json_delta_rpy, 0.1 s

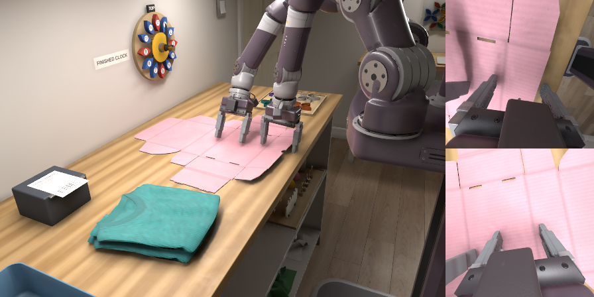R 515 -20 20, 4 47 -88, 100 -7 0, 79. L 355 -35 16, 8 -1 -100, -99 8 -8, 94. Base. Camera 46 940 492, 41 -80 -43, -89 -45 -3

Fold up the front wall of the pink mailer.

{"right": {"position": {"x": 0.0, "y": -0.5, "z": 0.0}, "grip": 0.85}, "left": {"position": {"x": 0.1, "y": 15.1, "z": 5.1}, "rotation": {"roll": 0.1, "pitch": -3.3, "yaw": 0.0}, "grip": 0.95}}
